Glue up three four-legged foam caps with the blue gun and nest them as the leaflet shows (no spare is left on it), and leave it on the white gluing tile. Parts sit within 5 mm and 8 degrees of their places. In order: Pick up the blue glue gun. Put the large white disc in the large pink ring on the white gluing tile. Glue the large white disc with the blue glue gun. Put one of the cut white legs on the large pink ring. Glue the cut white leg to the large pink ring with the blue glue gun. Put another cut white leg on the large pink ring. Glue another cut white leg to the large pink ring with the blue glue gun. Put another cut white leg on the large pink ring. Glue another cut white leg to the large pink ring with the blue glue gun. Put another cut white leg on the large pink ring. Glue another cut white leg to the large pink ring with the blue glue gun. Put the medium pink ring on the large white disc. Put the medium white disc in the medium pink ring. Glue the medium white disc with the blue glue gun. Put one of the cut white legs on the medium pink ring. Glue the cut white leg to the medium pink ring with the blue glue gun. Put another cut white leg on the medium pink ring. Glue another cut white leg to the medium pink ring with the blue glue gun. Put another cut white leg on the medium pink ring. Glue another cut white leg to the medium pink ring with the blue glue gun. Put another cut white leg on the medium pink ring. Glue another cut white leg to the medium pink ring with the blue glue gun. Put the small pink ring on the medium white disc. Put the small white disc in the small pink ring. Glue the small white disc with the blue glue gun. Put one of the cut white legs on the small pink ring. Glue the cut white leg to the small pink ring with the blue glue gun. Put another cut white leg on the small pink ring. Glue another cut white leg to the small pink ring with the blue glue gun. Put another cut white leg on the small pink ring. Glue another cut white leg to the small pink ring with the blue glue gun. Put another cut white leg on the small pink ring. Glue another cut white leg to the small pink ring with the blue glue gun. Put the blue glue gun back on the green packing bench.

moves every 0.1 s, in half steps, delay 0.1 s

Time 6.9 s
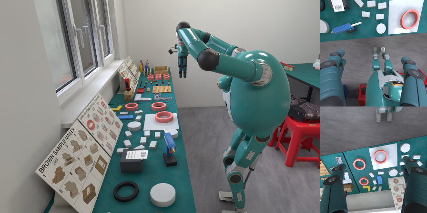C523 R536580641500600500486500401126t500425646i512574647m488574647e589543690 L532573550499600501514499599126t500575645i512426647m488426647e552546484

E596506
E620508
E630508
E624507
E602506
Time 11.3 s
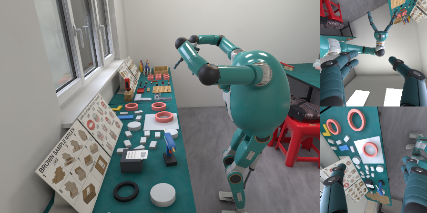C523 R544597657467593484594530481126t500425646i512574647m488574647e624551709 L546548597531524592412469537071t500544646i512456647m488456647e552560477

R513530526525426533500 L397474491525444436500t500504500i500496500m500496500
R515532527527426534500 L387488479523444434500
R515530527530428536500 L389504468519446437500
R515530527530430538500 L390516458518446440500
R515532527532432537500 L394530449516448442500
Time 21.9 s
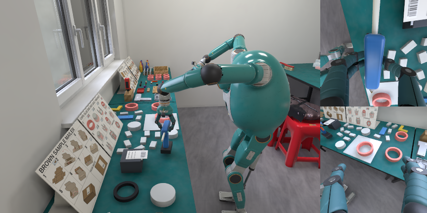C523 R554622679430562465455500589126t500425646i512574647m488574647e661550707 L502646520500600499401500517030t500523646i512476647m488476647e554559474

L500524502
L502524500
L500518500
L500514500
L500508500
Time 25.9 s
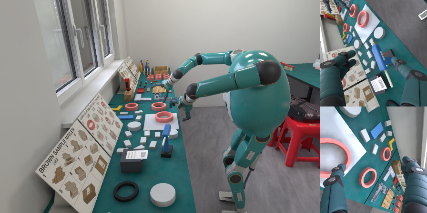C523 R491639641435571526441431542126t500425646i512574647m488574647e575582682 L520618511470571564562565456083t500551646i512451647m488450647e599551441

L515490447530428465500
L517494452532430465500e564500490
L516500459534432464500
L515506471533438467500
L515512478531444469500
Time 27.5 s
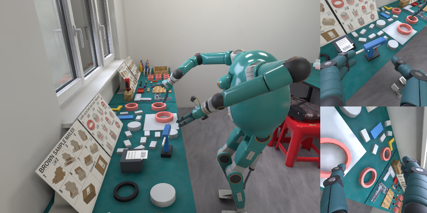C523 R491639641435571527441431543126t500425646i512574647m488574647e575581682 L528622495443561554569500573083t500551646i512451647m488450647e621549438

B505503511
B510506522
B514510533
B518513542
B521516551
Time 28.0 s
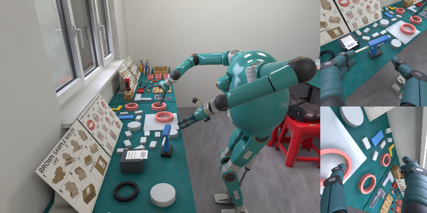C523 R486639633434571523440431540126t500425646i512574647m488574647e565581677 L529622489440562551565501576083t500551646i512451647m488450647e625549435

B524518558
B527521566
B530523572
B531524576
B532524578
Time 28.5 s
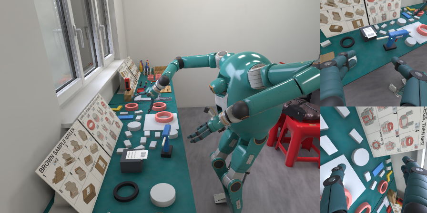C523 R461639585430571507432431524126t500425646i512574647m488574647e529581648 L537622455430562535545501589083t500551646i512451647m488450647e643549427

B533525581
B533526581
B532526580
B531524577
B530523573
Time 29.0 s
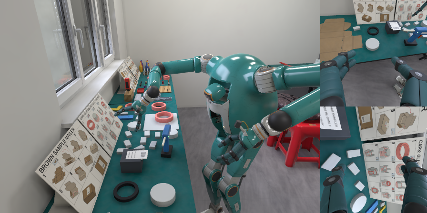C523 R447639519431572486428431503126t500425646i512574647m488574647e494581600 L558622418422562513517501599083t500551646i512451647m488450647e667549422

B528521568
B525519562
B522517554
B519514545
B516511536
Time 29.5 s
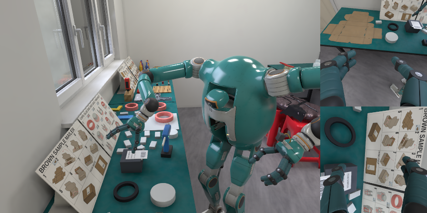C523 R450639464437572470429431485126t500425646i512574647m488574647e476582554 L583622393421562494493500600083t500551646i512451647m488450647e688549424

B512508527
B507504517
hold
hold
hold
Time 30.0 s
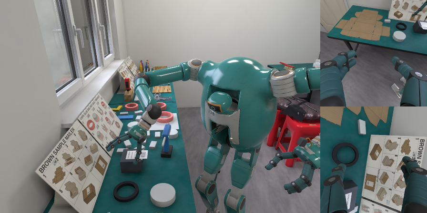C523 R455639444440571465431431479126t500425646i512574647m488574647e473582537 L593622386422562487484500599083t500551646i512451647m488450647e695549426

hold
hold
hold
hold
R503500500
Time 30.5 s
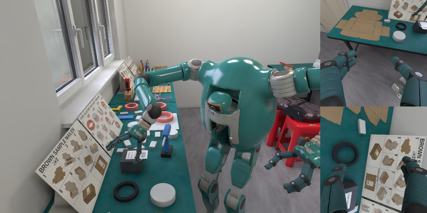C523 R455639445440571465431431479126t500425646i512574647m488574647e473582537 L593622386422562487484501599083t500551646i512451647m488450647e695549426

R511506496499504494500
R521512493497510488500
R529516492495516481500
R533516490493522477500
R538520487492528471500
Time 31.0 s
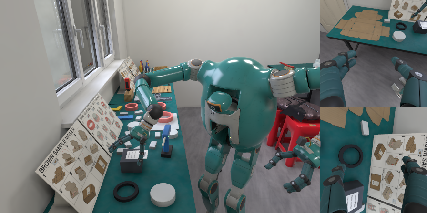C523 R459641444443576467424437485126t500425646i512574647m488574647e474583535 L593622386422562487484501599083t500551646i512451647m488450647e695549426

R545526485492534465500
R552530483493540461500
R559534480494548457500
R566540478498554455500
R569544478499556456500
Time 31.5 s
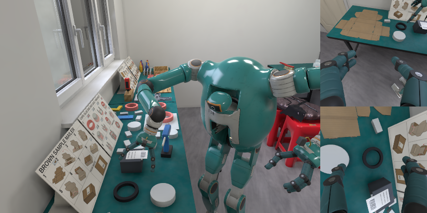C523 R472649440462590478408465519126t500425646i512574647m488574647e478590526 L593622386422562487484501599083t500551646i512451647m488450647e695549426

R566544478501556460500
R558542482506552464500
R551540484508544471500
R544538486509538476500
R538536487508532481500
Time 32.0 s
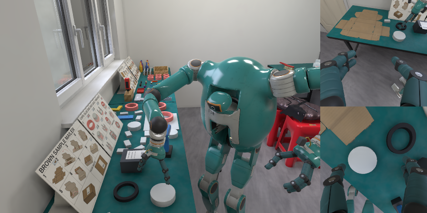C523 R489660436489599494421495561126t500425646i512574647m488574647e488598513 L593622386422562487484501599083t500551646i512451647m488450647e695549426

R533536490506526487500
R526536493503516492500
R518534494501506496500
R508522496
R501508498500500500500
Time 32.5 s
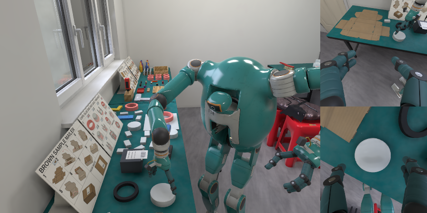C523 R498670433500600500435500576126t500425646i512574647m488574647e495603508 L593622386422562487484501599083t500551646i512451647m488450647e695549426

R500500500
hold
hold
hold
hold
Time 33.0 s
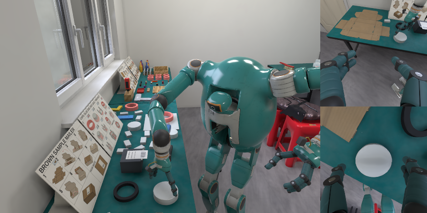C523 R498671433500600500435500576126t500425646i512574647m488574647e495604507 L593622386422562487484501599083t500551646i512451647m488450647e695549426

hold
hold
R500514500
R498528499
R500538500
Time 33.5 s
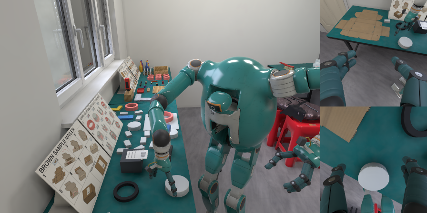C523 R498671433500600500435500576126t500425646i512574647m488574647e495604507 L593622386422562487484501599083t500551646i512451647m488450647e695549426

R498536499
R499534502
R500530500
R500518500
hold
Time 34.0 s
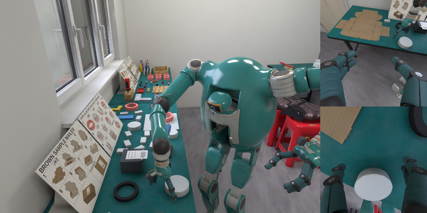C523 R498681433500600500435500576126t500425646i512574647m488574647e498608506 L593622386422562487484501599083t500551646i512451647m488450647e695549426

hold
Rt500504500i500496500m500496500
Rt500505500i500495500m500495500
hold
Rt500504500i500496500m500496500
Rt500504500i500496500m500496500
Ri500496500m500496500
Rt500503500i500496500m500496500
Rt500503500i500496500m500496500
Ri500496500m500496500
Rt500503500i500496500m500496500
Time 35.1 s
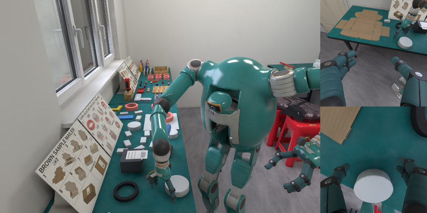C523 R498682433500600500435500576109t500436646i512561647m488561647e499608506 L593622386422562487484501599083t500551646i512451647m488450647e695549426

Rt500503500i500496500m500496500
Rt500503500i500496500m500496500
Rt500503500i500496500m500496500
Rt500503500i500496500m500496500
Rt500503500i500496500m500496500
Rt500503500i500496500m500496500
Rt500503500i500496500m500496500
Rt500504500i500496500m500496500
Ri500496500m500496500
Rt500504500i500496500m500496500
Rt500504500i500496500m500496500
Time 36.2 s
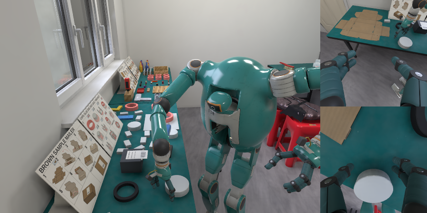C523 R498682433500600500435500576087t500446646i512550647m488550647e499608506 L593622386422562487484501599083t500551646i512451647m488450647e695549426

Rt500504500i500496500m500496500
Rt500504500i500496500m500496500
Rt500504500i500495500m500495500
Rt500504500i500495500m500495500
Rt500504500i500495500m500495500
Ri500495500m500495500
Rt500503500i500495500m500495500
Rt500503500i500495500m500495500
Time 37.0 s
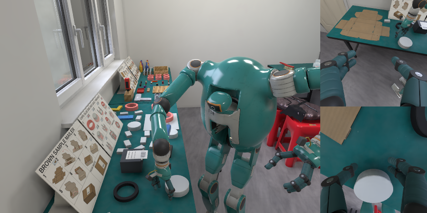C523 R498682433500600500435500576069t500454646i512540647m488540647e499608506 L593622386422562487484501599083t500551646i512451647m488450647e695549426

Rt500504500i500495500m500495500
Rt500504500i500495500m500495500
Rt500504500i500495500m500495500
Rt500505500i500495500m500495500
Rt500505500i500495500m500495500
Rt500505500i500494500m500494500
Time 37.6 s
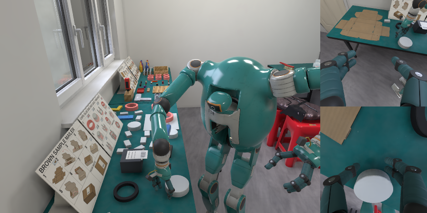C523 R498682433500600500435500576056t500459646i512533647m488533647e499608506 L593622386422562487484501599083t500551646i512451647m488450647e695549426

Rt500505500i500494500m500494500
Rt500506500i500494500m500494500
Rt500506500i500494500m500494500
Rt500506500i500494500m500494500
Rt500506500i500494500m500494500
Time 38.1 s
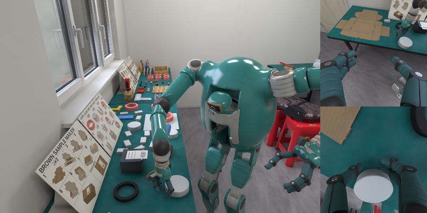C523 R498682433500600500435500576039t500468646i512524647m488524647e499608506 L593622386422562487484501599083t500551646i512451647m488450647e695549426

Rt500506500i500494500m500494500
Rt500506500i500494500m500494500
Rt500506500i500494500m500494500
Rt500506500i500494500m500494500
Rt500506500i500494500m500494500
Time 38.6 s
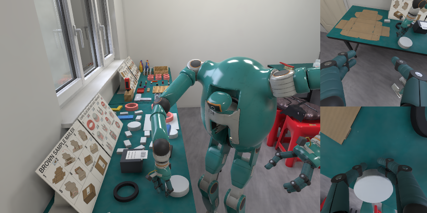C523 R498682433500600500435500576023t500476646i512516647m488516647e499608506 L593622386422562487484501599083t500551646i512451647m488450647e695549426

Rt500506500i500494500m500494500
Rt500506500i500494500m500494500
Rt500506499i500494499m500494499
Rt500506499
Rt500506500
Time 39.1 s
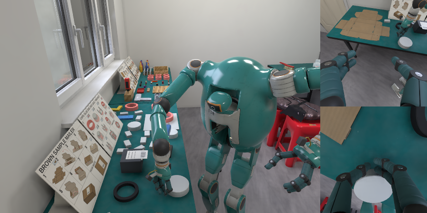C523 R498682433500600500435500576004t500486646i512507647m488507647e499608506 L593622386422562487484501599083t500551646i512451647m488450647e695549426

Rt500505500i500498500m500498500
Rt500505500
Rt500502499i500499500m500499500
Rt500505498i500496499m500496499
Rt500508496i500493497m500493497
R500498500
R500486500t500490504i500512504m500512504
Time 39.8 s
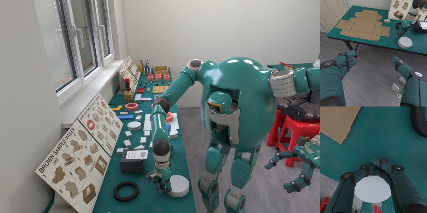C523 R498682433500600500435500576000t500494645i512503646m488503646e499608506 L593622386422562487484501599083t500551646i512451647m488450647e695549426

R500470500t500455508i500546507m500546507
R500464500t500437503i500568501m500568501
R502464501t500442496
R502464501i500535493m500535493
R503466502500498500500
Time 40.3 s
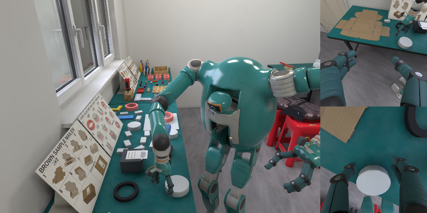C523 R498675433500600500435500576103t500439650i512559651m488559651e496605507 L593622386422562487484501599083t500551646i512451647m488450647e695549426

R508470506500492500500e490496510
R514474511500484500500
R519482515500476500500
R524484519500470500500
R525490520501466498500
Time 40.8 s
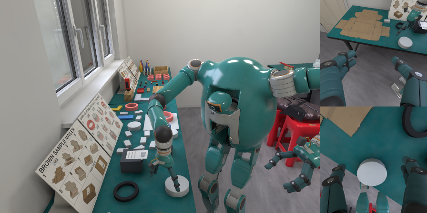C523 R501667435500600499427500568126t500425645i512573647m488573647e493603510 L593622386422562487484501599083t500551646i512451647m488450647e695549426

R527492521501464498500
R528496522500464500500
R528500522500464500500
R528506522500464500500
R525510520500466500500
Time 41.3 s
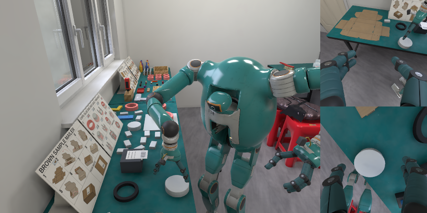C523 R508665441500600499409500541126t500425645i512573647m488573647e489603514 L593622386422562487484501599083t500551646i512451647m488450647e695549426

R523514516501470498500
R520518513501476498500
R514524511500486500500
R509526507500494500500
R505518504
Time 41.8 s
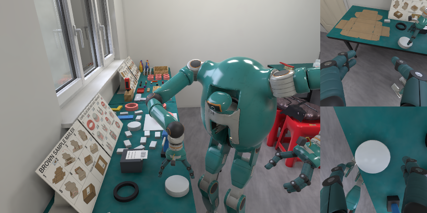C523 R513669445500600499402500518126t500425645i512573647m488573647e489605516 L593622386422562487484501599083t500551646i512451647m488450647e695549426

hold
hold
R501514498
R501528498
R501534498
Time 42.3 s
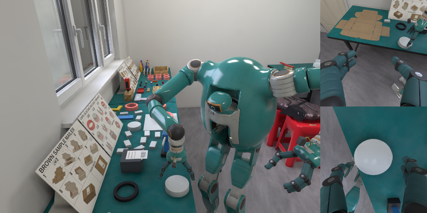C523 R514673446500600499401500517126t500425645i512573647m488573647e489607516 L593622386422562487484501599083t500551646i512451647m488450647e695549426

R500532497
R500530497
R498526499502500501500
R500516500
hold
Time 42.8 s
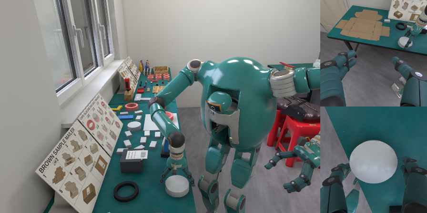C523 R514681445500600500401500517126t500425645i512573647m488573647e492610516 L593622386422562487484501599083t500551646i512451647m488450647e695549426

R500500500
hold
Rt500505501i500496500m500496500
Rt500513501i500489500m500489500
R498498499498498499500t500512500i500489500m500489500
Rt500510499i500490499m500490499
Ri500497499m500501499
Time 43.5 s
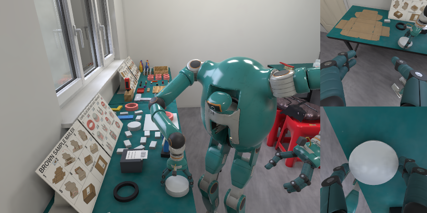C523 R514682445500600500401500516112t500435646i512564647m488564647e492610516 L593622386422562487484501599083t500551646i512451647m488450647e695549426

Rt500498501i500501500m500500501
Rt500502502i500498501m500497501
R502496501t500506503i500493502m500492502
R502478501e497496500
R500454500502500501500t500509501i500491501m500491501e493486499
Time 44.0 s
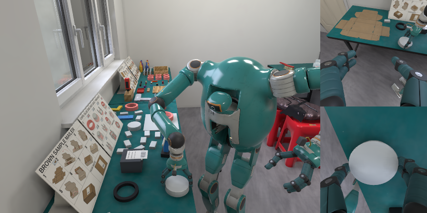C523 R514682445500600500401500516110t500436646i512562647m488563647e492610516 L593622386422562487484501599083t500551646i512451647m488450647e695549426

R500430497502496501500i500492501
R501414493500488500500t500509501
R497400488500476500500i500494501m500493501
R495392483502466501500t500510502
R495388481502462501500
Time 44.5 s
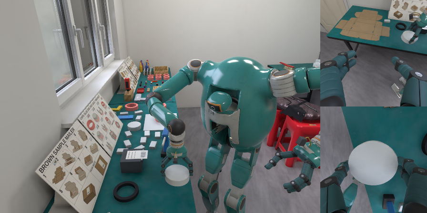C523 R514662444500600500400500507108t500435646i512560647m488561647e488601514 L593622386422562487484501599083t500551646i512451647m488450647e695549426

R494390482501462498500
R494404482501464498500
R494420485500470500500
R497442488500480500500
R498458493500488500500
